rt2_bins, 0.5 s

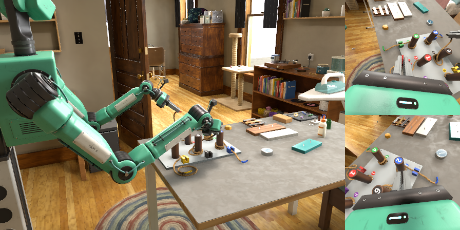R 787 -92 926, 65 45 -61, 59 -80 4, 6. L 718 203 964, 71 -34 -62, -44 -90 -1, 6. Base. Camera 145 -1182 1420, 35 89 -31, 93 -37 -3

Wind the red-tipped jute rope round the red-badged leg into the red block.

0 104 50 96 131 135 113 255 106 107 212 127 123 98 255 128 128 128
